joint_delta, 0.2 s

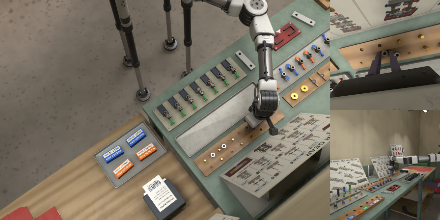R joints -51 83 88 77 -83 -91 -39, 830 123 879, -1 -1 -100, 22 -98 0, 24. Torso joints 668. Base. Camera 1161 -326 2236, -36 10 -93, 40 92 -5

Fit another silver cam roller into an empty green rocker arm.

R500497502499503503500500 B500500500
